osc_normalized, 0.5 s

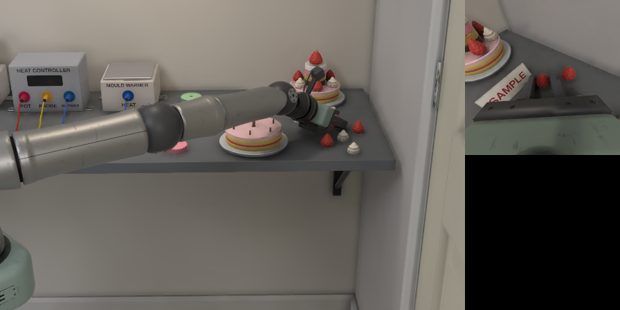R 957 -120 15, 87 -6 -50, -6 -100 1, 31. Camera -398 -1152 733, 63 65 -43, 72 -70 -1

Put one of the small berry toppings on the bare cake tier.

[-0.019, -0.001, 0.168, 0.000, 0.000, 0.000, 0.50]
